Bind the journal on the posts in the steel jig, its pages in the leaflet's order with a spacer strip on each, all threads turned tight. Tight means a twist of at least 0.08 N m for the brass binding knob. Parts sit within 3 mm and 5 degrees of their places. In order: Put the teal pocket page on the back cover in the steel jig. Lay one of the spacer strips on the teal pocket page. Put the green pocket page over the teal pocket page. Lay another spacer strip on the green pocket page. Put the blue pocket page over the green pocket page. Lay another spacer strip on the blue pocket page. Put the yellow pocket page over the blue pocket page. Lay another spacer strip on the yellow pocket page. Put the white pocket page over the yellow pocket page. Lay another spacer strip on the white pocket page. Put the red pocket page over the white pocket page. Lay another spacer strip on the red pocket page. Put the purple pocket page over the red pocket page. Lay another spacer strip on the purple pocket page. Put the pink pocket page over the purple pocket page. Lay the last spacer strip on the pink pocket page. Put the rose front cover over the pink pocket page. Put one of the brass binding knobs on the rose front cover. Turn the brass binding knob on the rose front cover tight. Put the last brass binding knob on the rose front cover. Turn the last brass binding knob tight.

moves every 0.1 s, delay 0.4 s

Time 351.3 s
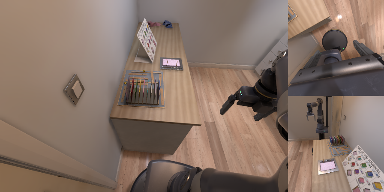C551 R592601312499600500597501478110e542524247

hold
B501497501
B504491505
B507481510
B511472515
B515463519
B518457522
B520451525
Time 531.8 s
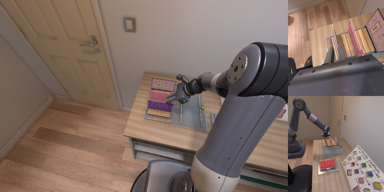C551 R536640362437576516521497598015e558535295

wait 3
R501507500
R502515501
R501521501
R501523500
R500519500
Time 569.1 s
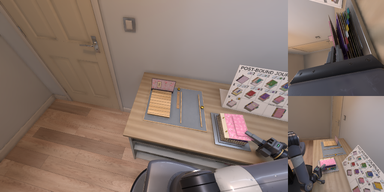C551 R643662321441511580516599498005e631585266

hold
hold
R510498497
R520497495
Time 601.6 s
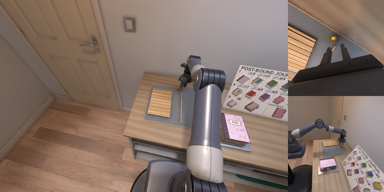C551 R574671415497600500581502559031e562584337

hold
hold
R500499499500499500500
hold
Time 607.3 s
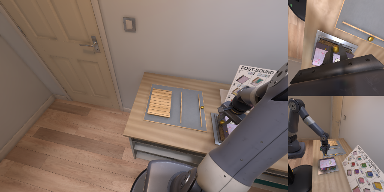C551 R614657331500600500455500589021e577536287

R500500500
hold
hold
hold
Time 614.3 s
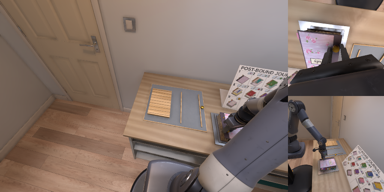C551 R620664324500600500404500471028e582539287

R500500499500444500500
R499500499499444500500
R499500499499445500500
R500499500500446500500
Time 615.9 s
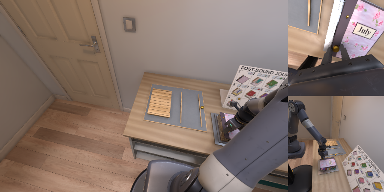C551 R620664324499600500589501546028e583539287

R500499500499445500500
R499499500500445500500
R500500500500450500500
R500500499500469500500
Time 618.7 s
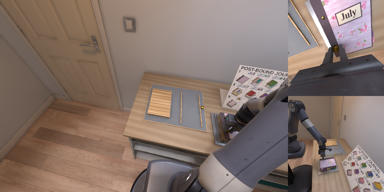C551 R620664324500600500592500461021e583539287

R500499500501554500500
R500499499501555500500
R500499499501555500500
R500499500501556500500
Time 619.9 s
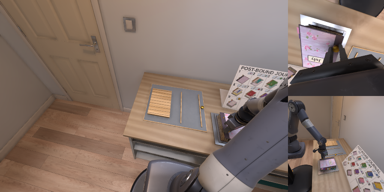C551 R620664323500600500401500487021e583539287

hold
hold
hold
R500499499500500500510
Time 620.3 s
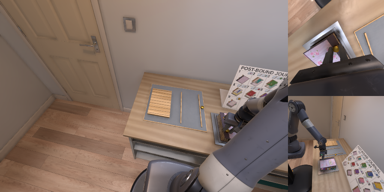C551 R620664324500600499416500554021e583539288

R500499499500500500507
hold
hold
R499500500500487500500
R499500500500465500500
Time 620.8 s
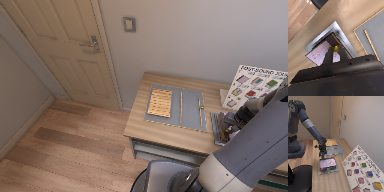C551 R620664323500600499416500555028e583539287

R500500500500450500500
R500500499500446500500
R500500499500445500500
R500499499500446500500
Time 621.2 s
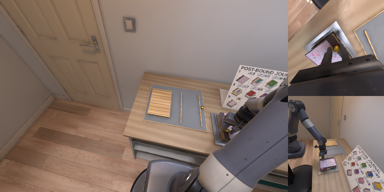C551 R620664324500600499412500548028e582539287

R500499500500446500500
R500500500500445500500
R499500499499445500500
R499499499499446500500
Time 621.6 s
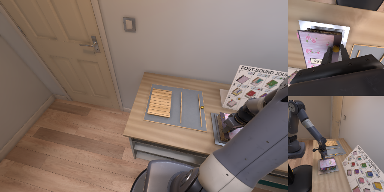C551 R620664324500600500404500471028e582539287

R500499500500445500500
R500500500500446500500
R500500499500445500500
R500500499500445500500
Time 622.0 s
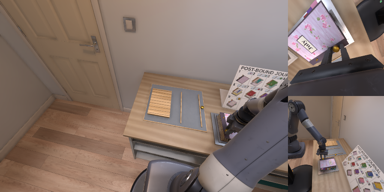C551 R620664324500600500457500410028e582539287

R500499500499445500500
R499499500499446500500
R499500500500445500500
R500500499500446500500
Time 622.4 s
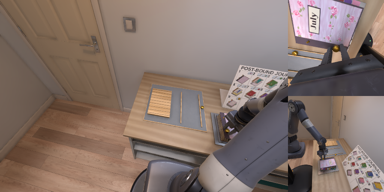C551 R620664324500600501538501408028e583539287

R500500499500446500500
R500499499500446500500
R500499499500445499500
R500499500500446499500
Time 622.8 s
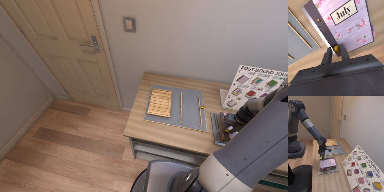C551 R620664324500600500594501467028e583539287

R500500500499446500500
R500500500499444500500
R500500500500444500500
R500499499500445500500
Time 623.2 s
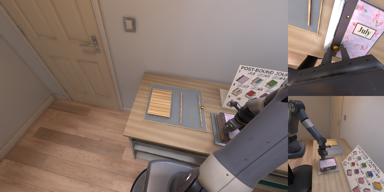C551 R620664323500600500588500548028e583539287

R500499499500445500500
R500500500500445500500
R500500500500458500500
R500500499500479499500
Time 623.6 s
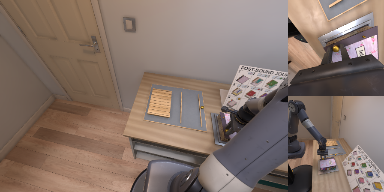C551 R620664324500600500524500597028e583539287

R499499499
R499499500500500500500
R500500500500501500472
R500500499
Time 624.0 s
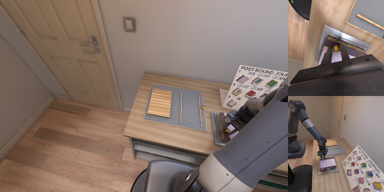C551 R620664324500600500451500587028e583539287

hold
hold
hold
hold
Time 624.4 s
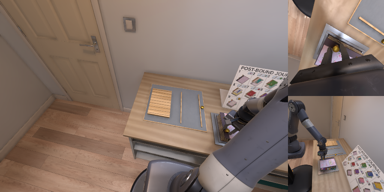C551 R620664324500600500447500585023e582539287

R500499499500512500500
R500499499500534501500
R500499500500550501500
R500499500500555500500
R500499500501554499500
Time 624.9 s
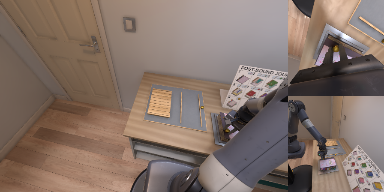C551 R620664324500600500449500586021e582539287

R500499500501554499500
R500499500501555500500
R500499500501555500500
R500499500500556500500
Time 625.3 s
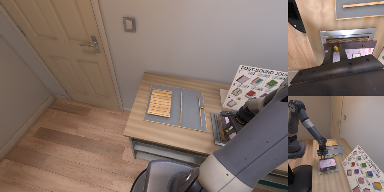C551 R620664323499600499520501598021e583539287

R500499500500555500500
R500499499501554500500
R500499499501555500500
R500499499501555500500
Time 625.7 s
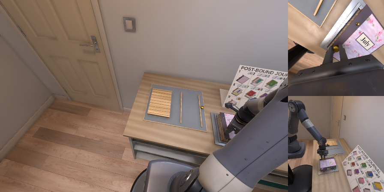C551 R620664324500600500586500550021e583539287

R500499500500555500500
R500499500500556500500
R500499500501555500500
R500499499501554500500
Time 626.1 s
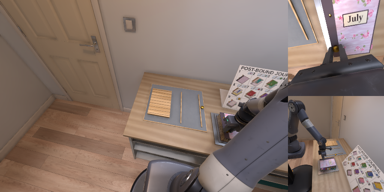C551 R620664324500600500598500481021e583539287

R500499499501556500500
R500499499501555500500
R500499499501554500500
R500499500500554500500
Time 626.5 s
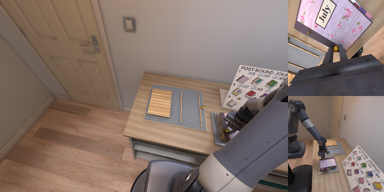C551 R620664324500600500542500409021e583539287

R500499500500554500500
R500499499501555500500
R500499499501555500500
R500499499500555500500
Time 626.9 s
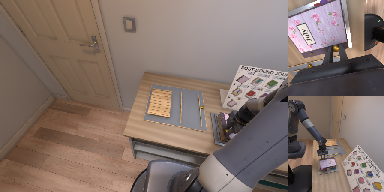C551 R620664323500600500461500408021e583539287

R500499500500555500500
R500499500500555499500
R500499500500555499500
R500499499501542500500
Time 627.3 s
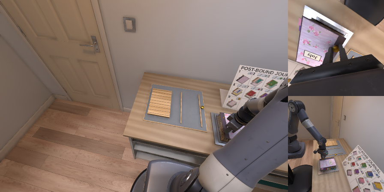C551 R620664323500600500405500467021e583539287

R500499499501521500500
hold
hold
R500499499500500500510
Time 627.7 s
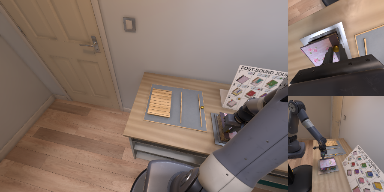C551 R620664324500600499411500546021e583539287

R500499500500500500507
hold
hold
R499499499500496500500
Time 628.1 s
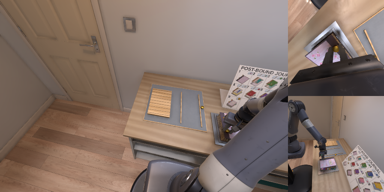C551 R620664323500600500416500555021e583539287

R499499499500477500500
R500500499500456500500
R500500500499447500500
R500500500499446500500
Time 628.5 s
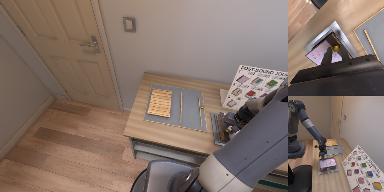C551 R620664324500600500416500554028e582539287

R500499500500445500500
R500499499500445500500
R500500499500445500500
R500500500500445500500
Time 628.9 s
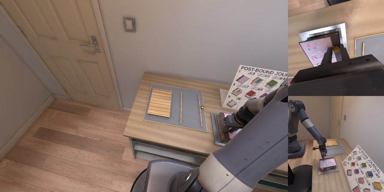C551 R620664324500600500400500503028e582539287

R499500499500446500500
R499499499500445500500
R500499500500446500500
R500500500499446500500
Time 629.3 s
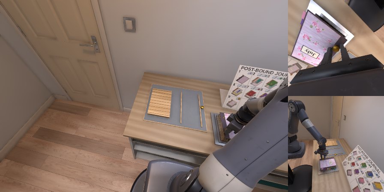C551 R620664324500600500439500421028e583539287

R500500499499446500500
R500499500500444500500
R500499500500445500500
R500500499500445500500
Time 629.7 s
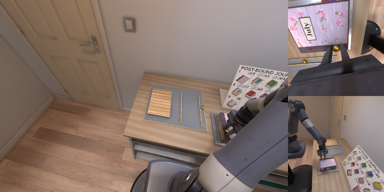C551 R620664324500600501508501400028e582538287

R499500499500446500500
R499500499500445500500
R500499500499445499500
R500499500499446499500
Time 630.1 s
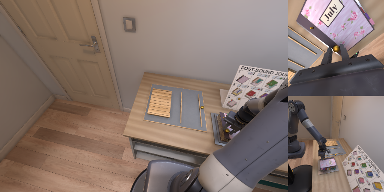C551 R620664324500600500585501448028e583539287

R500500500500446500500
R500500499500446500500
R500500499500445500500
R500499500499445500500
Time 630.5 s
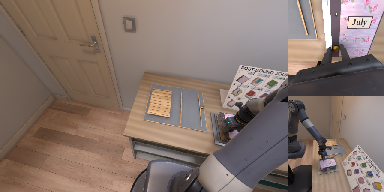C551 R620664324500600500596500529028e582539287

R500499500499446500500
R500500499500444500500
R500500499500445500500
R500499500500449500500
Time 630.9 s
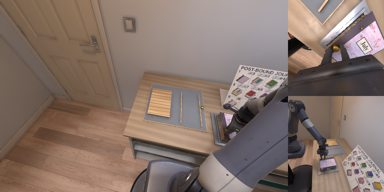C551 R620664324500600500544500590028e583539287

R500499500500468500500
hold
hold
R499500499500500500472
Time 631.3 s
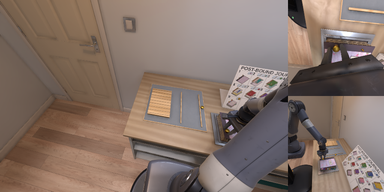C551 R620664324500600499463501593028e583539288

hold
hold
R500499500
R500499500500504500500
